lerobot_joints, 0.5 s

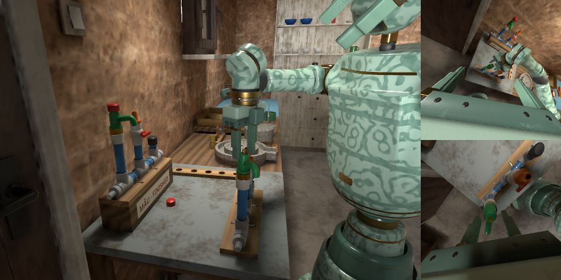R joints 100 -2 -76 69 132 -129 -4, 515 51 1014, -1 0 -100, -86 -51 1, 45. L joints 116 61 -48 110 -109 117 9, 436 237 1285, 48 -48 -73, -32 -87 36, 110. Torso joints 276. Base. Camera 728 627 1242, -21 -93 -31, -98 22 -1
{"right_j1.pos": 100.0, "right_j2.pos": -1.7, "right_j3.pos": -76.2, "right_j4.pos": 69.1, "right_j5.pos": 132.0, "right_j6.pos": -129.4, "right_j7.pos": -3.7, "right_grip.pos": 41, "left_j1.pos": 115.6, "left_j2.pos": 60.6, "left_j3.pos": -48.4, "left_j4.pos": 110.2, "left_j5.pos": -109.1, "left_j6.pos": 117.0, "left_j7.pos": 8.9, "left_grip.pos": 100, "t1.pos": 275.8, "forward.pos": 0.0, "left.pos": 0.0, "turn_left.pos": 0.0}

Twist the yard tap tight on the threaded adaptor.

{"right_j1.pos": 93.3, "right_j2.pos": -4.0, "right_j3.pos": -65.9, "right_j4.pos": 69.2, "right_j5.pos": 130.9, "right_j6.pos": -143.0, "right_j7.pos": -58.1, "right_grip.pos": 41, "left_j1.pos": 115.4, "left_j2.pos": 60.7, "left_j3.pos": -48.3, "left_j4.pos": 110.4, "left_j5.pos": -109.1, "left_j6.pos": 116.9, "left_j7.pos": 8.9, "left_grip.pos": 100, "t1.pos": 276.6, "forward.pos": 0.0, "left.pos": 0.0, "turn_left.pos": 0.0}
